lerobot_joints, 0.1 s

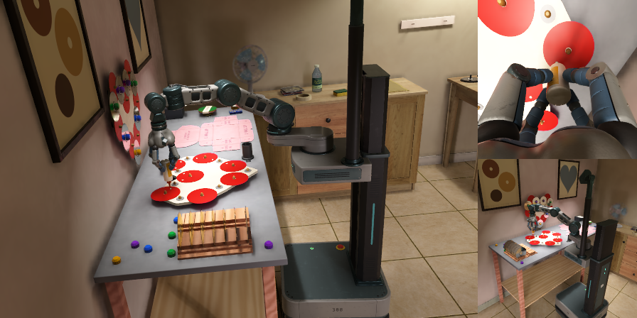R joints 7 -34 52 42 0 86 49, 684 217 128, 0 0 -100, 93 -36 0, 29, tips 0 -23 158, 25 0 157, 0 26 157, -24 0 157. Torso joints 577. Base. Camera 240 1659 793, 9 -91 -41, -99 -6 -9
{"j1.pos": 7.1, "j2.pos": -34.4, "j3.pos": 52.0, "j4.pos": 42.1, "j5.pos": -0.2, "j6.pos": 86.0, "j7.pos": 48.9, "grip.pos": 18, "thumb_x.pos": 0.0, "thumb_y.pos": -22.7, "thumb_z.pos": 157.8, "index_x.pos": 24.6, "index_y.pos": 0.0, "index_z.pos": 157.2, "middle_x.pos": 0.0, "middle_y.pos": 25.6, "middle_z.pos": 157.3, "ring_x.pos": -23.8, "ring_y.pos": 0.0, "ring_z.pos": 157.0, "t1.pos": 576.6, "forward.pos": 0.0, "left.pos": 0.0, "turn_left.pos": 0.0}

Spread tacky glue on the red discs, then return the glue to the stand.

{"j1.pos": 2.7, "j2.pos": -30.6, "j3.pos": 50.3, "j4.pos": 41.9, "j5.pos": 0.1, "j6.pos": 87.8, "j7.pos": 48.2, "grip.pos": 9, "thumb_x.pos": 0.0, "thumb_y.pos": -13.6, "thumb_z.pos": 154.4, "index_x.pos": 9.5, "index_y.pos": 2.0, "index_z.pos": 150.1, "middle_x.pos": 0.0, "middle_y.pos": 7.6, "middle_z.pos": 149.3, "ring_x.pos": -9.9, "ring_y.pos": 2.0, "ring_z.pos": 150.8, "t1.pos": 577.0, "forward.pos": 0.0, "left.pos": 0.0, "turn_left.pos": 0.0}
